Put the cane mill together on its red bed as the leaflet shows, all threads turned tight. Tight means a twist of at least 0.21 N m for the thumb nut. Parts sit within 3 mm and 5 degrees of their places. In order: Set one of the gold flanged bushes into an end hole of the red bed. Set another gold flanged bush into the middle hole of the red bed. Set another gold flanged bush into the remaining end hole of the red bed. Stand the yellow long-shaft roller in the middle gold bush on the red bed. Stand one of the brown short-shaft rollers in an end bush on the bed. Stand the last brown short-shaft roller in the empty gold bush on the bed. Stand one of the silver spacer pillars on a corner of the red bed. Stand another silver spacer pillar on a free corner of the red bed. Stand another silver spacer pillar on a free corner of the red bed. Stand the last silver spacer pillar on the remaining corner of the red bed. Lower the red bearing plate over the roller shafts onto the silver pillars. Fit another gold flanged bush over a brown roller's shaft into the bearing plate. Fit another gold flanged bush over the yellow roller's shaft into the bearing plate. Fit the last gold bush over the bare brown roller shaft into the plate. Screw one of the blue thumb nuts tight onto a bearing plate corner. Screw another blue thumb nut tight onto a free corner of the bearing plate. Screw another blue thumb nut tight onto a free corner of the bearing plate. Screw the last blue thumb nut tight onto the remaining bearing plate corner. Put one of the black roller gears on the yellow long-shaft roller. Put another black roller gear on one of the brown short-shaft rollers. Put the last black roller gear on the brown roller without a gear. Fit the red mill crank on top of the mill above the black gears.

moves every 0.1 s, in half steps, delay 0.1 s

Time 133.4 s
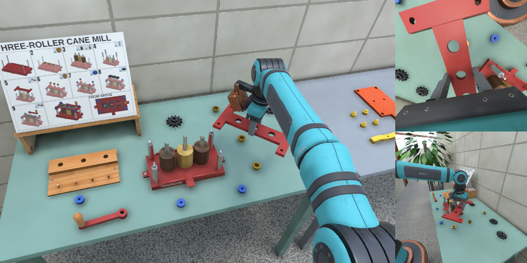C546 R551675426501600500454500411052

R344440466498428501500
R343440466501432502500
R345446465500436502500
R347454466500444502500
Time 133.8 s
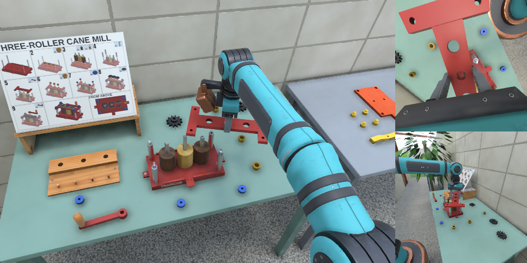C546 R526666421501600500493500400052

R355472466500452502500
R369490471500462502500
R392514475500472502500
R418534482500480502500
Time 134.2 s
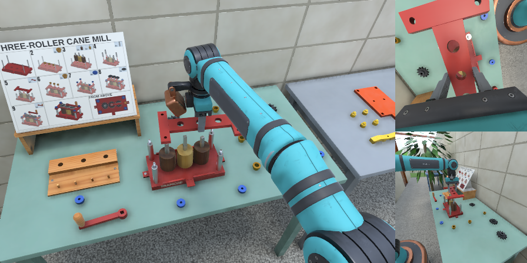C546 R503663416500600500519500402052

R445546488500488500500
R469548492
R487534495
hold
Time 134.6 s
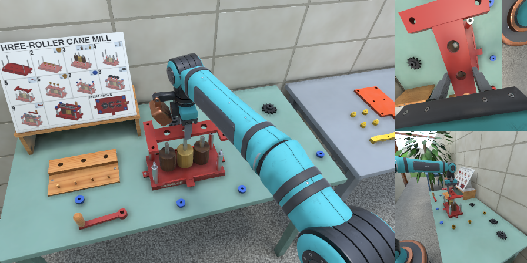C546 R494670414500600500526500404052

hold
hold
hold
R500518500
R501538498
